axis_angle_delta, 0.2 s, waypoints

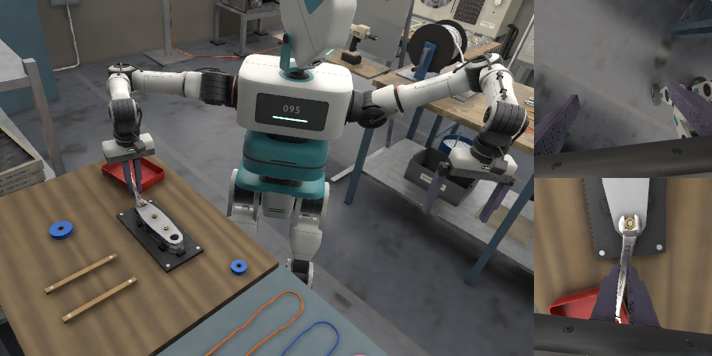R 286 -430 69, 0 0 -100, 59 -81 0, 13. L 398 429 242, 0 0 -100, 0 -100 0, 128. Base. Camera 1155 -7 845, -79 -3 -61, -11 99 9

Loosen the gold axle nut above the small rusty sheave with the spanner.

right position: 0.8 -0.9 0.1; rotation: -0.05 -0.02 1.00 9.5; gripper: 0.0
left position: 0.0 0.0 0.0
base: 0.0 0.0 0.0
